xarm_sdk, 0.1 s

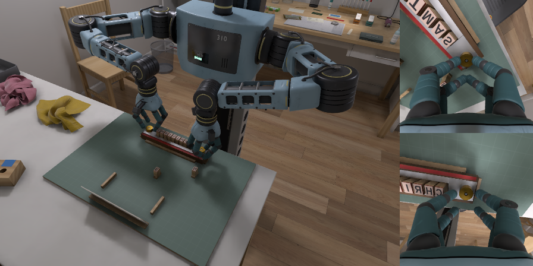R 341 -120 51, 0 0 -100, 16 -99 0, 31, tips 19 -23 131, 19 24 131, -19 23 131, -19 -23 131. L 376 110 51, 0 0 -100, -78 63 0, 17, tips 20 17 130, 19 -16 130, -19 -5 126, -19 5 127. Base. Camera 915 352 659, -67 -32 -66, -46 89 4
right.set_servo_cartesian([341.4, -120.0, 51.2, -180.0, 0.2, 8.9])
right.set_gripper_position(234)
right.move_thumb(18.5, -23.4, 131.1)
right.move_index(18.6, 23.5, 130.8)
right.move_middle(-18.6, 22.8, 131.1)
right.move_ring(-18.6, -23.2, 131.1)
left.set_servo_cartesian([375.5, 110.1, 50.9, -179.9, 0.0, -128.9])
left.set_gripper_position(126)
left.move_thumb(19.8, 16.5, 129.9)
left.move_index(18.6, -16.2, 130.5)
left.move_middle(-18.6, -4.8, 126.3)
left.move_ring(-18.6, 5.0, 126.5)
base.move(0.0, 0.0, 0.0)

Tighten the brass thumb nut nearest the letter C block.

right.set_servo_cartesian([341.3, -120.1, 51.1, -180.0, 0.2, 8.9])
right.set_gripper_position(239)
right.move_thumb(18.5, -23.7, 131.2)
right.move_index(18.6, 23.7, 130.8)
right.move_middle(-18.6, 22.6, 131.1)
right.move_ring(-18.6, -23.5, 131.2)
left.set_servo_cartesian([377.1, 109.1, 51.5, -180.0, -0.1, -135.7])
left.set_gripper_position(10)
left.move_thumb(18.6, -7.7, 118.0)
left.move_index(20.6, 21.9, 106.4)
left.move_middle(-18.6, 19.3, 109.9)
left.move_ring(-18.6, -19.4, 110.0)
base.move(0.0, -0.1, 0.0)
